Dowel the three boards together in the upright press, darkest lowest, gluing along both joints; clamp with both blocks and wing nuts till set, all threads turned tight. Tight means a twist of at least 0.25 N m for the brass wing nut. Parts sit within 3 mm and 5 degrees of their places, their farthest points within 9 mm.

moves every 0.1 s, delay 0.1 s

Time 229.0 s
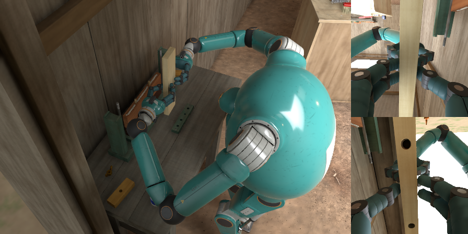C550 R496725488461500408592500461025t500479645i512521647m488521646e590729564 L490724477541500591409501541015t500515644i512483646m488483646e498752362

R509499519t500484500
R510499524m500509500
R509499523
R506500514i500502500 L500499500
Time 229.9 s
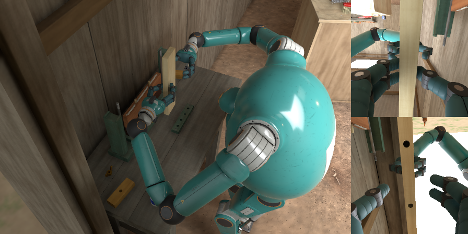C550 R501724498461501408592500461059t500461645i512538646m488537646e596727566 L490724477541500591409501541015t500515644i512483646m488483646e498752362

R505496508499505486500t500477500i500523500m500524500 L496498504489500504500
R506497510499506483500 L495498506484500507500
R506496511499506482500t500490500 L494497506482500508500
R506495511498506481500 L493497506482500508500
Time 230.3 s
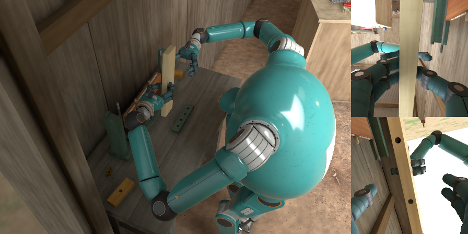C550 R502723502456508410588482455103t500440645i512559647m488560647e601718569 L489724479541516590409501541015t500515644i512483646m488483646e490743362

R506495511498506482500 L493497506483500507500
R506495511499506482500i500501500 L493497506483500508500e477461514
R506495511499506482500 L493497506482500508500
R506495510499507482500 L494496507482500508500
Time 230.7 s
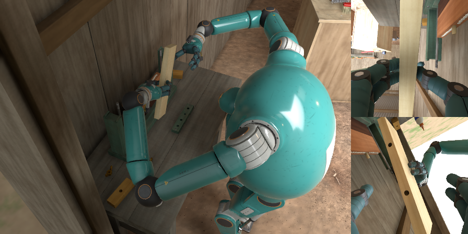C550 R505721507452518414575458449109t500436645i512562647m488563646e606706572 L486724482538544581409502542015t500515644i512483646m488483646e479727367

R506495511499507482500 L494496507483500507500
R506495511499506482500 L494497507483500507500
R506495511498506482500 L494497507483500508500
R506495511498506482500 L494497508483501508500
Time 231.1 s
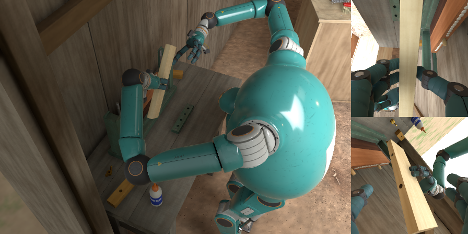C550 R507720511450529419558441443110t500436645i512563647m488563646e610694572 L484723485533565568409503542015t500515644i512483646m488483646e472712377

R506495511499506481500 L493496509482501508500
R505495511499506481500 L492497509482500508500
R505496511499506482500 L492497508483500507500
R505496511499506482500 L492497509483500507500
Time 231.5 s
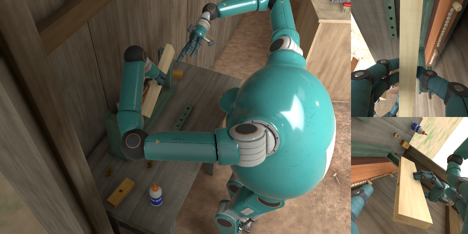C550 R510718516453542423531426441110t500436645i512563647m488563646e611686572 L481723488523587544409503542015t500515644i512483646m488483646e471699391

R505495511499507482500 L491497510483501508500t500466479m500532483
R506495511498507481500 L488497512482501508500
R506495510498506482500 L483498514482500508500
R505496511499506482500 L479500515483500508500
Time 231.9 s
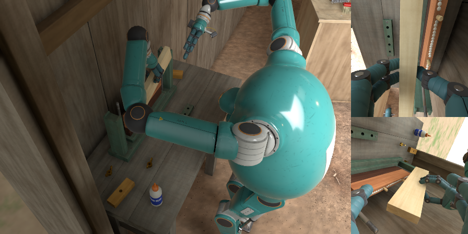C550 R512716520457552426507420440110t500436645i512563647m488563646e611682571 L477723491515596523410504543015t500515644i512483646m488483646e474688408

R504496509499505485500 L478506514486500506500
R503497507499504488500 L479512513489500505500
R502499503499502493500 L487512507494500503500
L495509502
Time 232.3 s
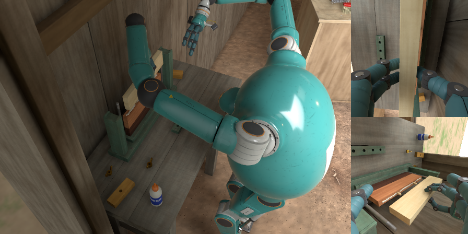C550 R514715525466560428480420443110t500436645i512563647m488563646e609680571 L467726497504600497409505542015t500515644i512483646m488483646e483682427

L499505500
hold
R500500500
L500499500
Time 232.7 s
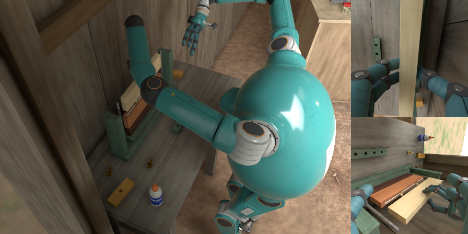C550 R514715525467561428478421443110t500436645i512563647m488563646e608680571 L466729498503600495409505542015t500515644i512483646m488483646e484683429

hold
hold
L500499499
L500498499
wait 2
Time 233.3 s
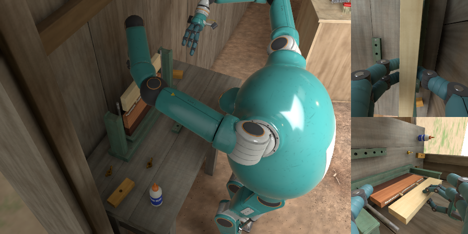C550 R514715525467561428479421443110t500436645i512563647m488563646e608680571 L466729498503600495409505542015t500515644i512483646m488483646e483683428

hold
L499503500500501501500
L498507501
L498509501501501501500
L498507501
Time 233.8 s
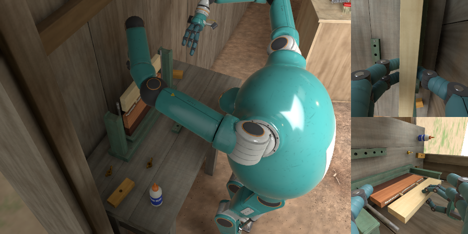C550 R514715525467561428479421443110t500436645i512563647m488563646e608680571 L465730498502600496410504542015t500515644i512483646m488483646e483684428

L498503501
L500500501
hold
hold
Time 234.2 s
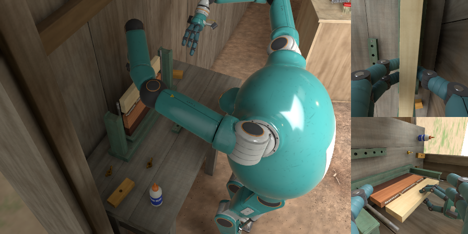C550 R514715525467561428479421443110t500436645i512563647m488563646e608680571 L465733498502600496410503543015t500515644i512483646m488483646e483685428

L499500499
L499501499
L500502500
L500503500
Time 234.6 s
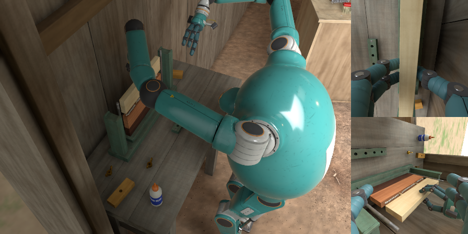C550 R514715525467561428479421443110t500436645i512563647m488563646e608680571 L464733498502600496410503543015t500515644i512483646m488483646e483686428

L500503501
L499502501
L501502500
L502502498e499497498
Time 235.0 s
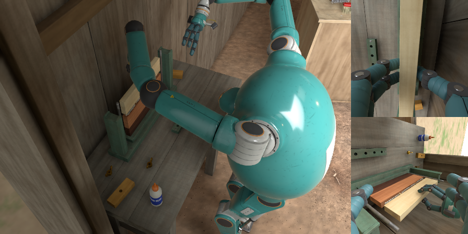C550 R514715525467561428479421443110t500436645i512563647m488563646e608680571 L464734498502600496410503543015t500515644i512483646m488483646e483686428

L501501499e499497499
L499500500500500501500
hold
hold
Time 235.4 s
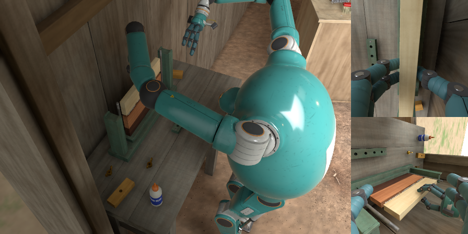C550 R514715525467561428479421443110t500436645i512563647m488563646e608680571 L465735498501600496410503543015t500515644i512483646m488483646e483686428

hold
L500499500
hold
L500501500499500500500t500467480i500532483m500533482
L500503500
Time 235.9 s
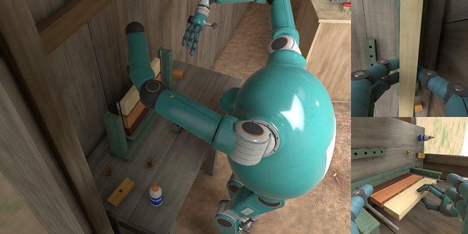C550 R514715525467561428479421443110t500436645i512563647m488563646e608680571 L465736498501600496410502543015t500515644i512483646m488483646e483686428

L500505501
L500505500
L500505500
L500504500
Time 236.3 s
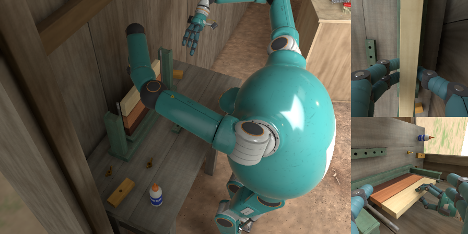C550 R514715525467561428479421443110t500436645i512563647m488563646e608680571 L465738498501600495410503543015t500515645i512483646m488483646e483687428

L500504500
L500505500
L500508500
L500509500
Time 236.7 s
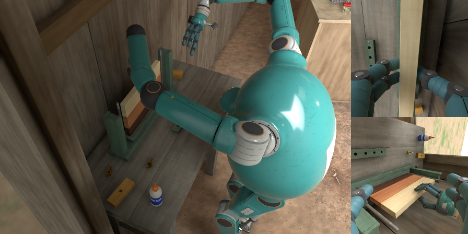C550 R515715525467561428479421443110t500436645i512563647m488563646e608680571 L465739498501600496410503543015t500515644i512483646m488483646e483688428

L500510500
L499500500
Lt500464477i500531485m500530485
hold
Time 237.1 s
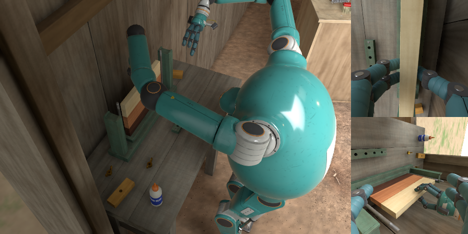C550 R515715525467561428478421443110t500436645i512563647m488563646e608680571 L465739498501600496410503543015t500515645i512483646m488483646e483688428

L500501500
hold
hold
L500502500t500480491i500517494m500516494
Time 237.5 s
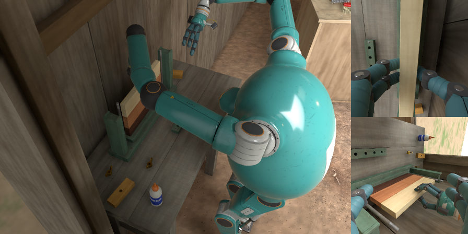C550 R514715525467561428479421443110t500436645i512563647m488563646e608680571 L465739498501600496410503543015t500515644i512483646m488483646e483688428

Lt500501500i500501500m500501500
Lt500502500i500499500m500499500
Lt500502500i500498500m500498500
Lt500503500i500497500m500497500
L500499500t500508500i500492500m500492500
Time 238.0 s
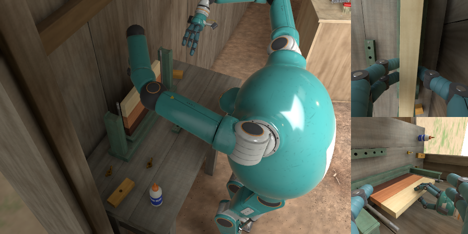C550 R514715525467561428479421443110t500436645i512563647m488563646e608680571 L465739498501600495410503543020t500518645i512480647m488481647e483688428

L500491500t500517501i500484500m500484500
L501481500t500518501i500484500m500484500
L500477500t500513500
L500480500
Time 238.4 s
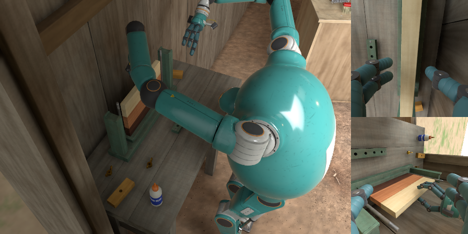C550 R514715525467561428479421443110t500436645i512563647m488563646e608680571 L465735498501600495410503543048t500532646i512467647m488467647e483686428

L500487500
hold
hold
hold
hold
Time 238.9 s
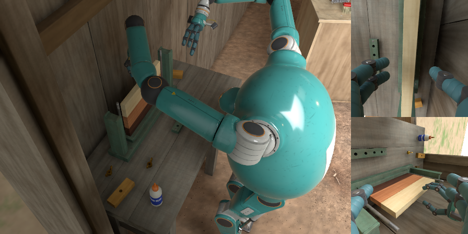C550 R514715525467561428479421443110t500436645i512563647m488563646e608680571 L465729498501600495410503543059t500539645i512462647m488462647e484683429

hold
hold
L500501501
hold
L500501500
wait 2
R499512511505499498500t500509500i500492500m500491500 L494496486499500500500t500499500i500501500m500501500
R498525523510497497500t500513500i500488500m500488500 L488492470
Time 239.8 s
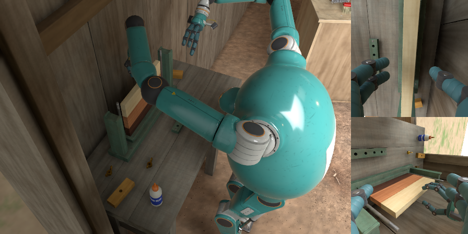C550 R514715525467561428479421443110t500436645i512563647m488563646e608680571 L465730498501600495410503543059t500539645i512462647m488462647e484683429

R496533531513496496500i500488500m500488500 L483489458499501500500e479495459
R495537534515496495500t500507500i500488500m500488500 L481488453e481487454
R496538536516496495500t500504500i500488500m500488500 L480486450499501500500e485484453
R497538537516496495500t500504500i500488500m500488500 L481486451499502500500e490482454
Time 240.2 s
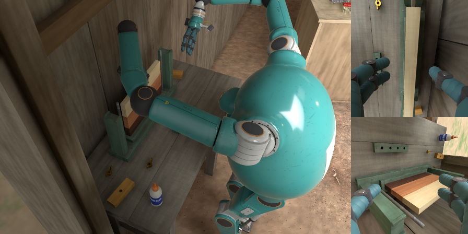C550 R513726536473572436478431431086t500447645i512551647m488551646e603684572 L459726485500600494410503544058t500538645i512463647m488463647e476681413

R497539537516496495500t500506500i500495500m500495500 L481487451499502500500e493485455
R496539536516496495500t500508500i500495500m500495500 L481487451
R495539536516496495500t500509500 L481489450499501500500e498490458
R494540535517496495500t500501500i500496500m500496500 L482493450499502501500e500488458
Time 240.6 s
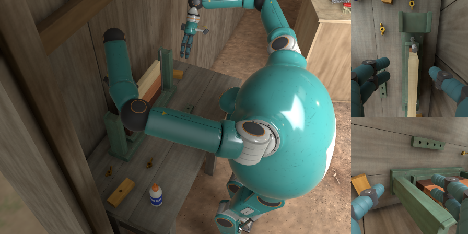C550 R512743552482587454479451416069t500453645i512540647m488540646e596688572 L450720464499600494411502546058t500538645i512463647m488463647e473675393

R490540533517496495500t500515498i500486498m500486498 L486504451499502501500e501495457
R484542529517496495500t500503500i500498500m500498500 L491519453498502501500e501507458
R474539523517496495500t500515498i500492499m500492499 L496531459e502512461
R468538516516496496500t500497501i500506501m500507501 L501540466499502501500e503515465
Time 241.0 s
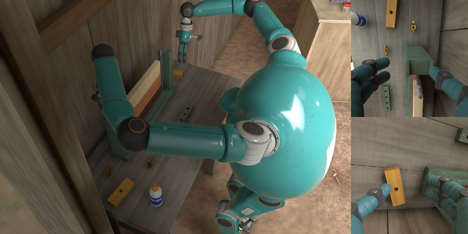C550 R508764569493597478482477404048t500465645i512530646m488530646e585694571 L443721440497600492412502548058t500538645i512463647m488463647e473673374

R468534510514497496500 L504546469498502500500e504517469
R472527508511498497500t500493501 L506546470498502501500
R483515504507499499500i500503500 L506546471499502501500
R494506501503499500500 L506547471499502501500
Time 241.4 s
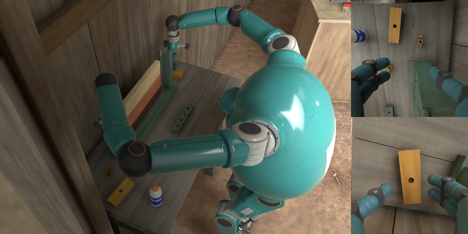C550 R495778575500600497487497401055t500463646i512535647m488536647e567702564 L444739425496599490414501551058t500538645i512463647m488463647e475680360

L506545471499502501500
L506546471499502501500
L505546471499502501500
L504545471
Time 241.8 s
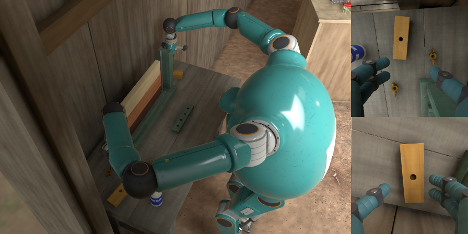C550 R494780576500600500488500401057t500462646i512537647m488537647e565702563 L446757414494599489415501553058t500538645i512463647m488463647e478687350

L504540474499502500500
L504531480499502501500
L502518489
L501506496
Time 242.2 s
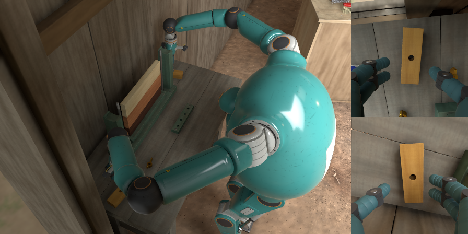C550 R494780576500600500487500401057t500462646i512537647m488537647e565702563 L448777402493599488417501556058t500538645i512463647m488463647e481693343

hold
hold
R500504498 L498505501
R500509497 L496510502
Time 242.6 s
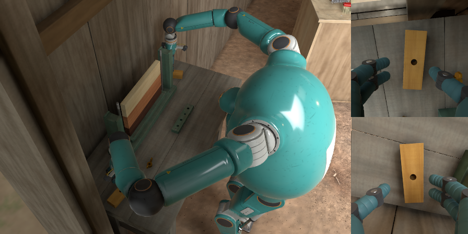C550 R494780576500600500487500401057t500462646i512537647m488537647e565702563 L448779401492599488417500556058t500538645i512463647m488463647e482693342

R500515496 L495516502
R501519497 L494520501
R501521498 L496521501
R500519499t500504500i500496500m500496500 L498518500501500500500t500496500i500504500m500504500
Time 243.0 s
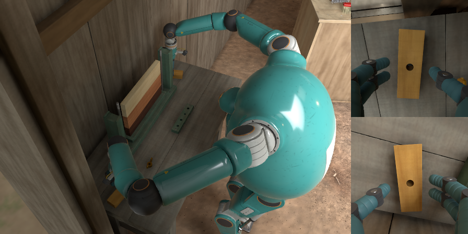C550 R494785574500600500487500401057t500462646i512537647m488537647e565705563 L446785401492599488417500556058t500538645i512463647m488463647e480697345

R500513499t500505500i500495500m500495500 L499513500t500495500i500505500m500505500
R500508500t500505500i500495500m500495500 L500509500t500495500i500505500m500505500
Rt500505500i500495500m500495500 Lt500495500i500505500m500505500
Rt500505500i500495500m500495500 L500501500t500495500i500505500m500505500
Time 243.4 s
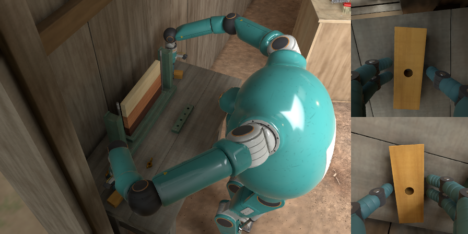C550 R494792574500600500487500401048t500467646i512532647m488532647e564709562 L446791401493599489417500556049t500533645i512467647m488468647e480700346

Rt500505500i500495500m500495500 Lt500495500i500506500m500505500
Rt500505500i500494500m500495500 Lt500495500i500506500m500505500
Rt500506500i500494500m500495500 Lt500495500i500506500m500505500
Rt500501500i500499500m500495500 Lt500499500i500501500m500505500
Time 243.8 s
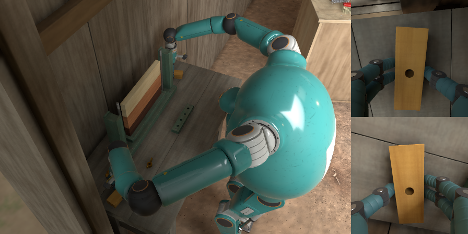C550 R494792574500600500487500401037t500472646i512526647m488527647e564709562 L446791401492599489417500556037t500528646i512474647m488473647e480700346

Rt500505498i500496499m500496499 Lt500495499i500504499m500503499
Rt500514495i500490497m500491497 Lt500487496i500510497m500509497
Rt500522492i500484495m500485495 Lt500478492i500516495m500515495
Rt500522492i500483495m500484495 Lt500478492i500517495m500516495
Rt500522492i500482494m500483495 Lt500478492i500518494m500517495
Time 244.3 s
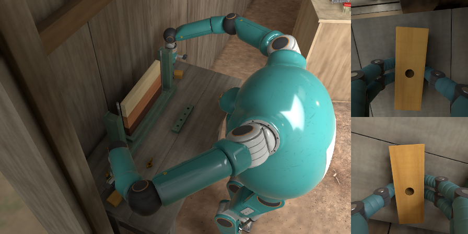C550 R494792574500600500487500401035t500474645i512526647m488526647e563709562 L446792401492599489417500556035t500526645i512475647m488474646e480701346

hold
R500498500 L500499500
R501490500 L500496500
R501479500500499500500 L501489500
